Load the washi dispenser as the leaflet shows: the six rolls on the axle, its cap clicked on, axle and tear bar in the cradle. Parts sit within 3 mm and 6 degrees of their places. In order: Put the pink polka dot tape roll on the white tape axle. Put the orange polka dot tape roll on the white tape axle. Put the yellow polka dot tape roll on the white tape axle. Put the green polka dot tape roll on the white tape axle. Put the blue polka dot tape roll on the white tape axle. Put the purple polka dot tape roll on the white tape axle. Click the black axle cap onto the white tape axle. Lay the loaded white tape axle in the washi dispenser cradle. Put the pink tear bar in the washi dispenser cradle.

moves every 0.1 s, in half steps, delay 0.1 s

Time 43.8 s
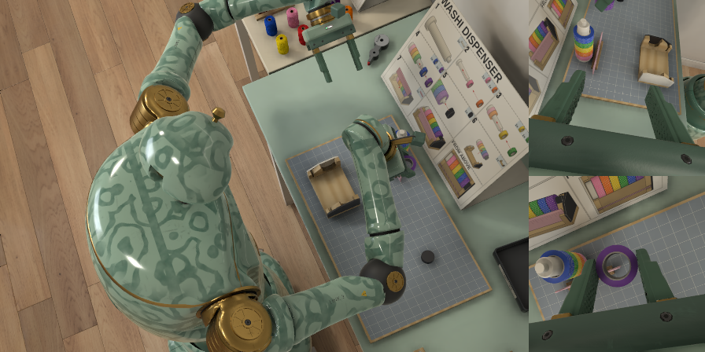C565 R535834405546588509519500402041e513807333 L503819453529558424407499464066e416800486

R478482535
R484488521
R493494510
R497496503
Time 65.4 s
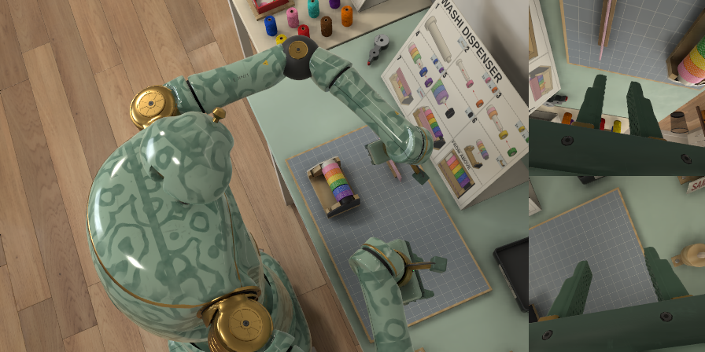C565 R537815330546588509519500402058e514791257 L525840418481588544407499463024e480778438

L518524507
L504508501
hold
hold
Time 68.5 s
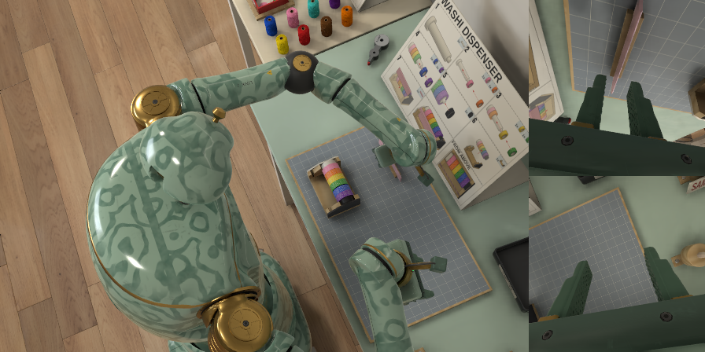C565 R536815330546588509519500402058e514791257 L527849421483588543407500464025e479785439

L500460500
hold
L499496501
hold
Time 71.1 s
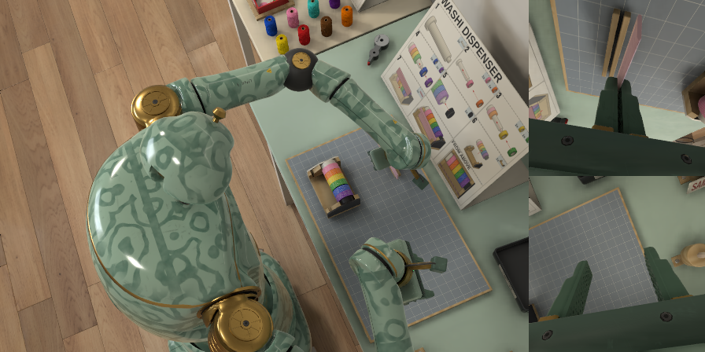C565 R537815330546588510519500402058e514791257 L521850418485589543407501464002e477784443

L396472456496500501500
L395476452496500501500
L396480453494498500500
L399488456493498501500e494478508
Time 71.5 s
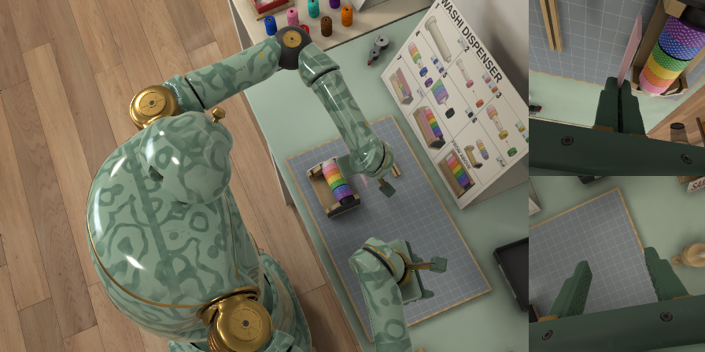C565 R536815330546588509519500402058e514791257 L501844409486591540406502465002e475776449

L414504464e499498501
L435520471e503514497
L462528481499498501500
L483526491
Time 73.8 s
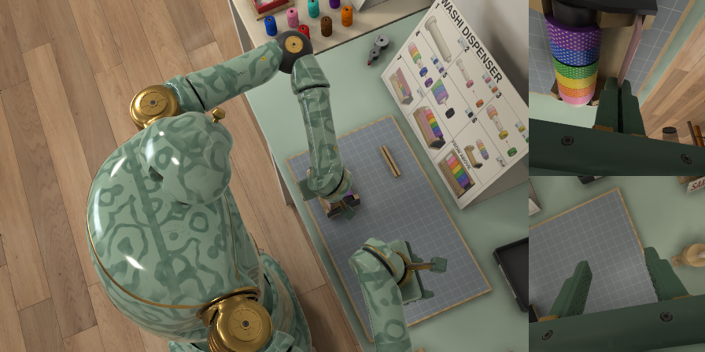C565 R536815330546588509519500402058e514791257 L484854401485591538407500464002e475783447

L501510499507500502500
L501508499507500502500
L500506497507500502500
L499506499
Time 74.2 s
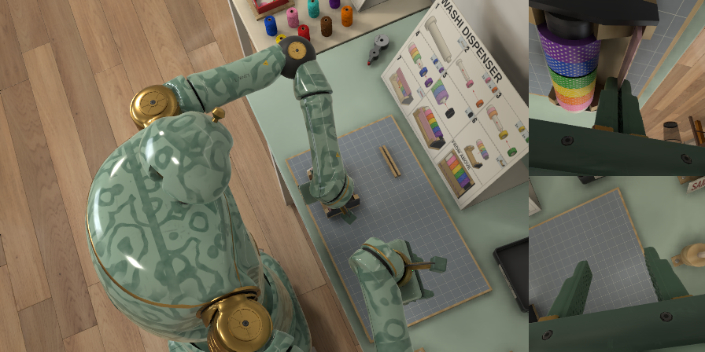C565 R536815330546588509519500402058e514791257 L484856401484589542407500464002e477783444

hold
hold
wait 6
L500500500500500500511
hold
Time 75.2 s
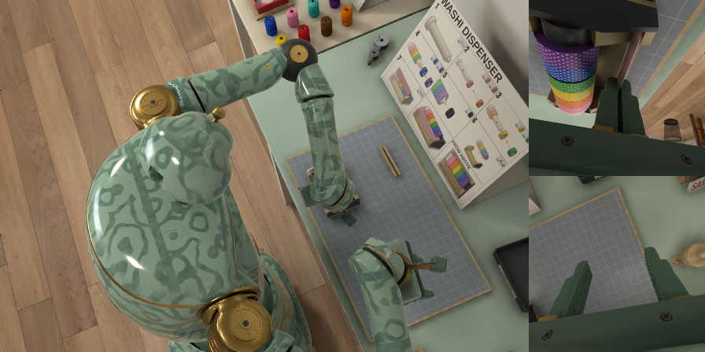C565 R536815330546588509519500402058e514791257 L484857401484589543407501464002e477783443

hold
hold
L497488500
L497468500
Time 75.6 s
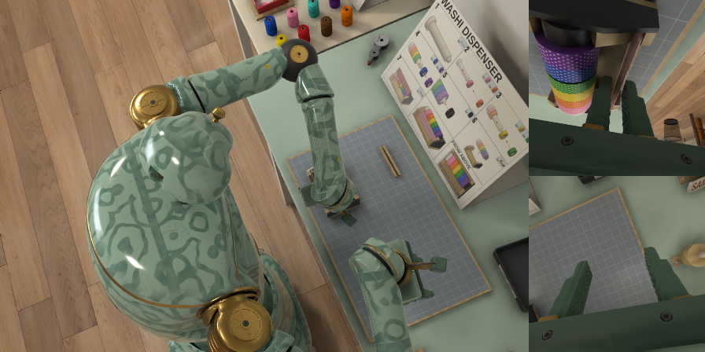C565 R536815330546588509519500402058e514791257 L484856401484589543407500464013e477783443

L500450500500500500509
L500442500
L499434501501500501530
L497422500
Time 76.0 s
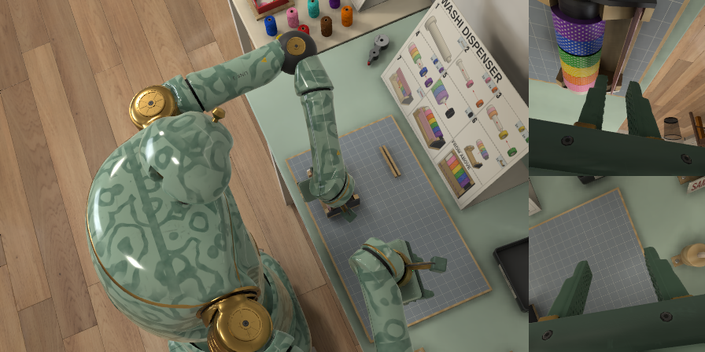C565 R536815330546588509519500402058e514791257 L484846401484589543407501464037e477772443

L497420500500500500515e490438504
L497430500
L499450501
L500474500
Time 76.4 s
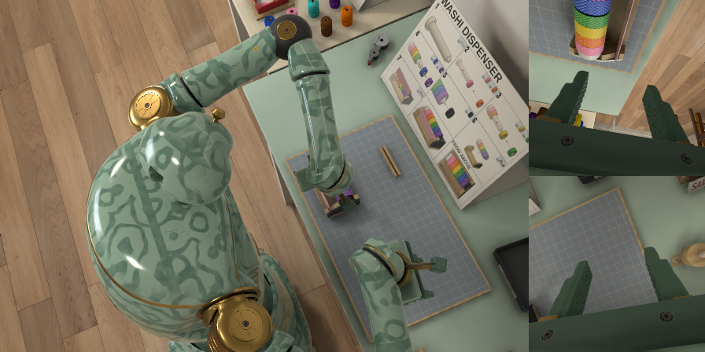C565 R536815330546588509519500402058e514791257 L484831401484589543407501464060e475760444

hold
hold
hold
hold
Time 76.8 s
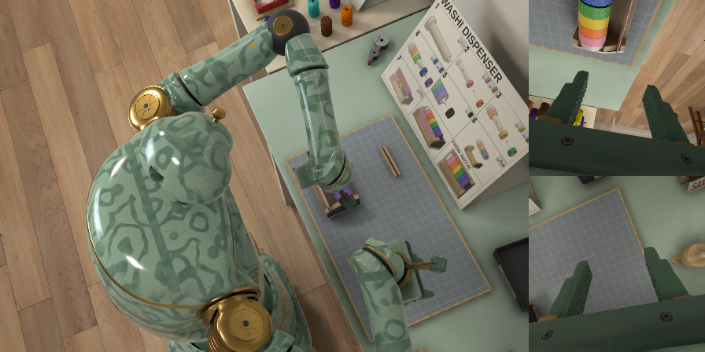C565 R536815330546588509519500402058e514791257 L484829401484589543407500464060e475760444

hold
hold
hold
hold
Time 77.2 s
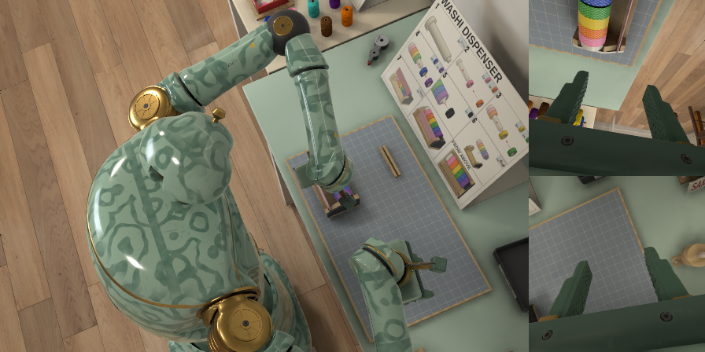C565 R536815330546588509519500402058e514791257 L484829401484589543407500464060e475760444

hold
hold
hold
hold
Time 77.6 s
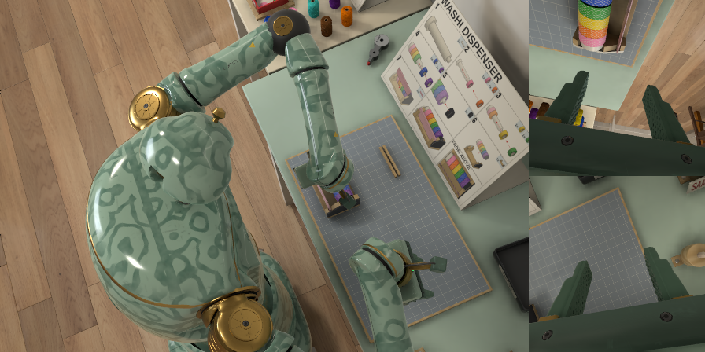C565 R536815330546588509519500402058e514791257 L484829401484589543407500464060e475760444

done
